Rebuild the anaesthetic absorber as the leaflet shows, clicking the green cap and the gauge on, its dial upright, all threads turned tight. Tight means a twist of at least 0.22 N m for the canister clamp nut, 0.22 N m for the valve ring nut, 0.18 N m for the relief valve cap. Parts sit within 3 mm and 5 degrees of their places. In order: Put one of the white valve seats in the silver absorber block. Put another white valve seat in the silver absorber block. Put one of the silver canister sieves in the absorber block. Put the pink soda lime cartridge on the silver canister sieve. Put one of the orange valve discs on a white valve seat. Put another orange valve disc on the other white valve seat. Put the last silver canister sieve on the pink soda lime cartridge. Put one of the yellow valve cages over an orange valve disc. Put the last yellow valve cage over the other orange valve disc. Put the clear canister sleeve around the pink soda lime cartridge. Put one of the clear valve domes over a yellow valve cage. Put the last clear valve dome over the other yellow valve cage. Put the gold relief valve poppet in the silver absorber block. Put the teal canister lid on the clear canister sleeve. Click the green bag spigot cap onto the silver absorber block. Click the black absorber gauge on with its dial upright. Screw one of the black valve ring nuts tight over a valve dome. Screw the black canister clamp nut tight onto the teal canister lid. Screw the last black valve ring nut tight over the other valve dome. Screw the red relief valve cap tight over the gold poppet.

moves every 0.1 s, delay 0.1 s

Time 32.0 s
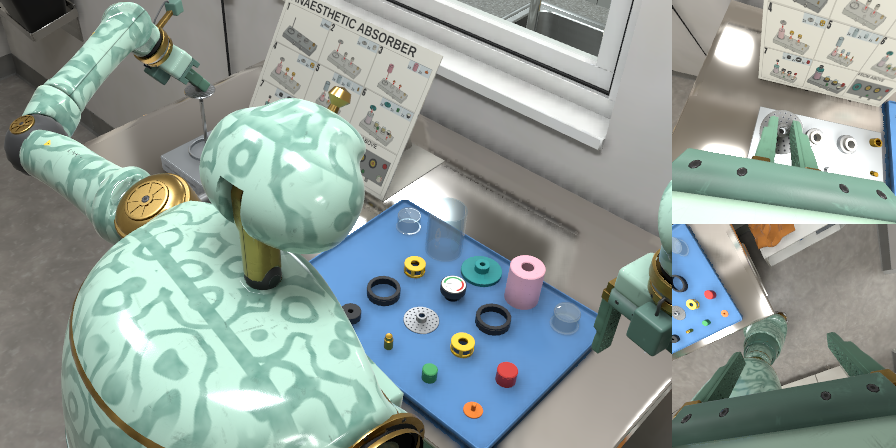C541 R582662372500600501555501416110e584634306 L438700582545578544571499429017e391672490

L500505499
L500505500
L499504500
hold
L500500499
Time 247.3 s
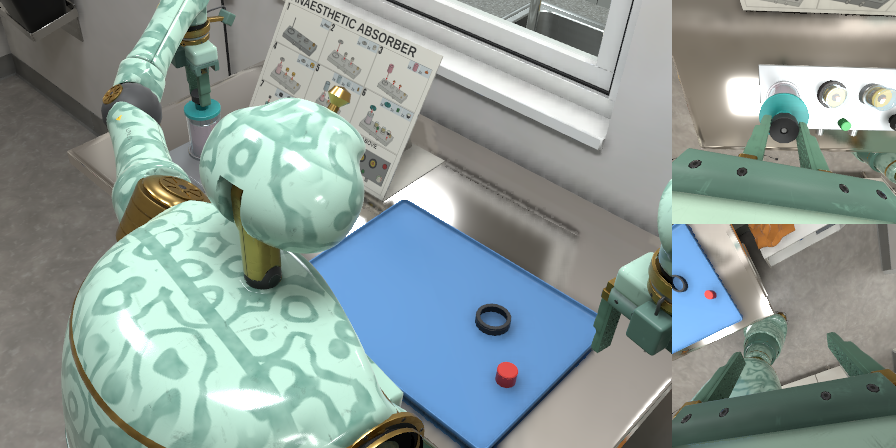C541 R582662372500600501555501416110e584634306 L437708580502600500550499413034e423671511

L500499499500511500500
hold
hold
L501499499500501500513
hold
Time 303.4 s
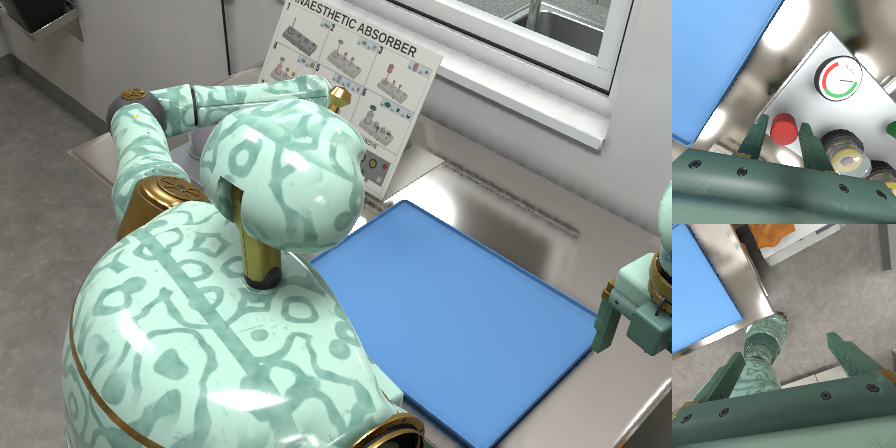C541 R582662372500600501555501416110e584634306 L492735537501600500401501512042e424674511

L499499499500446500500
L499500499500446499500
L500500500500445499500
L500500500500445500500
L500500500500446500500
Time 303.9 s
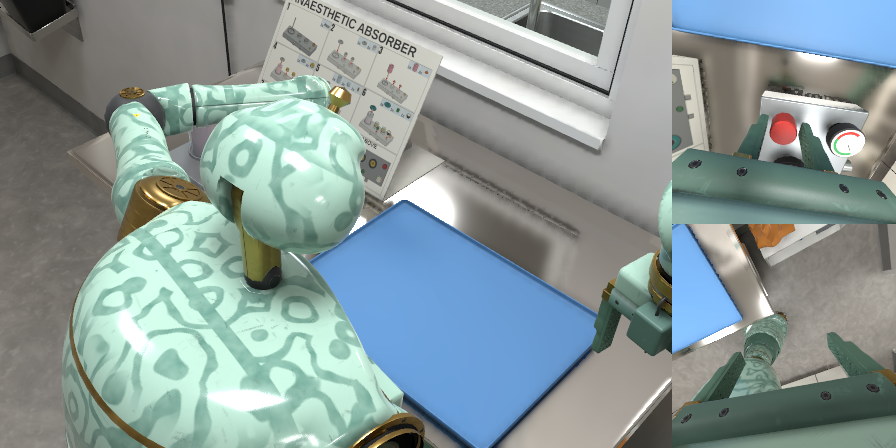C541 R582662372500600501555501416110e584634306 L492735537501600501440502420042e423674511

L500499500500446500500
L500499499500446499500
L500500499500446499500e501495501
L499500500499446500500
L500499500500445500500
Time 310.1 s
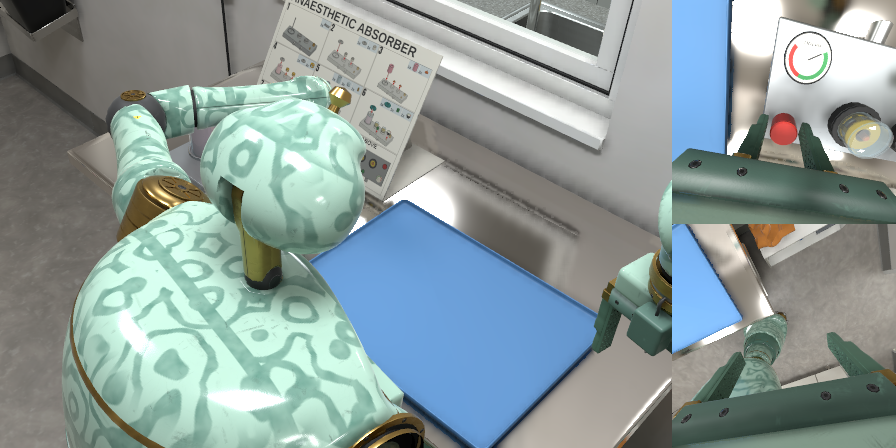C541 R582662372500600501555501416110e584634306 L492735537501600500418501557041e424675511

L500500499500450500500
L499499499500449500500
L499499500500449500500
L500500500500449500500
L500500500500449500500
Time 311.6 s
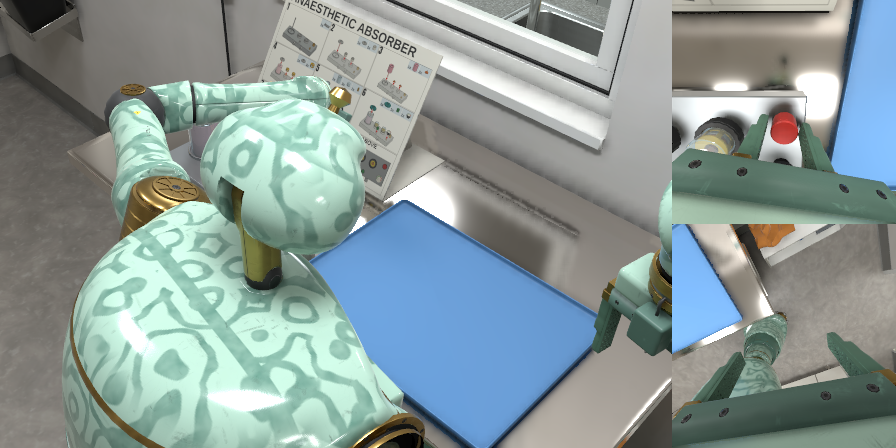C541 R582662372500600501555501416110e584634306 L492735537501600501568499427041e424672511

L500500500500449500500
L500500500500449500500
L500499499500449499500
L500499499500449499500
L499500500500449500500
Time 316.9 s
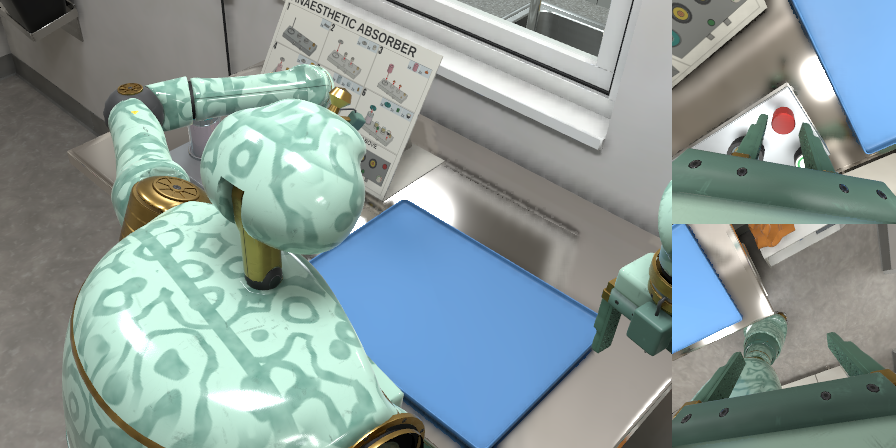C541 R582662372500600501555501416110e584635306 L491725537502600500498500400069e421670510

L481456481500500500527
L478465478
L481476481
L487486488
L494494495
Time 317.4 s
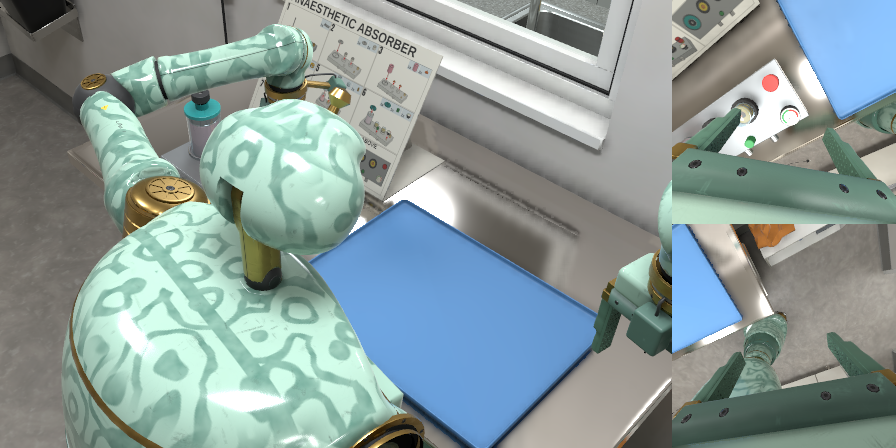C541 R582662372500600501555501416110e584635306 L482706527502600501498501400110e412664506

hold
hold
hold
hold
hold
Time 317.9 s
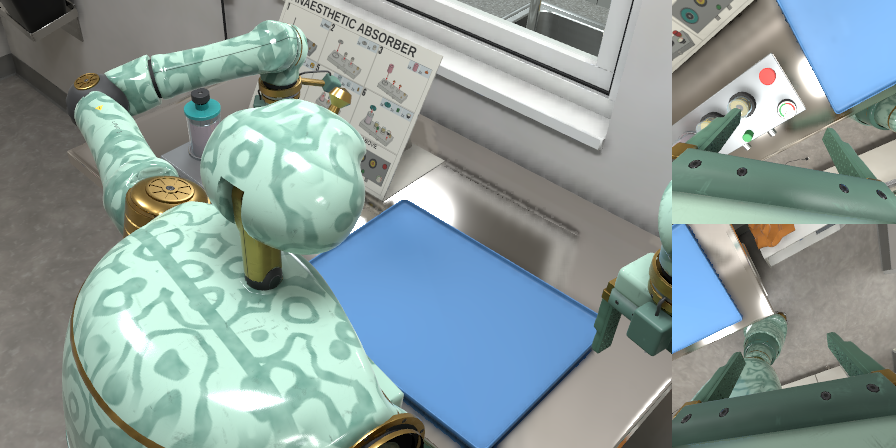C541 R582662372500600501555501416110e584635306 L481705527502600500498500400110e412664506

hold
hold
hold
hold
hold
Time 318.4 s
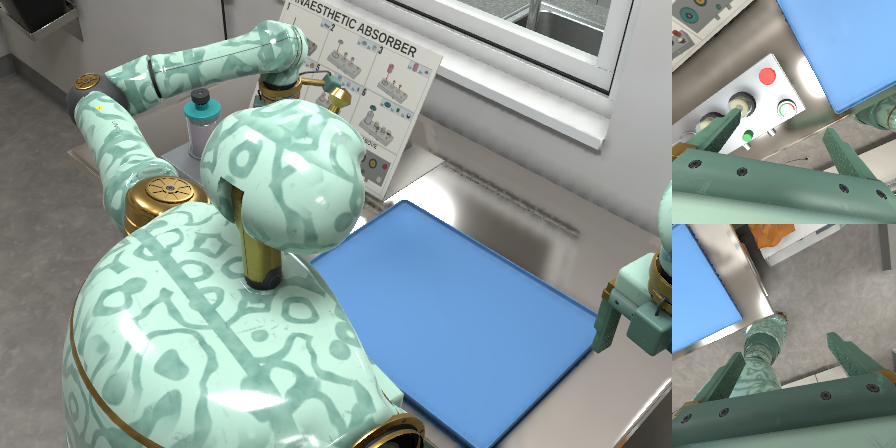C541 R582662372500600501555501416110e584635306 L481705527502600500498500400110e412664506

done
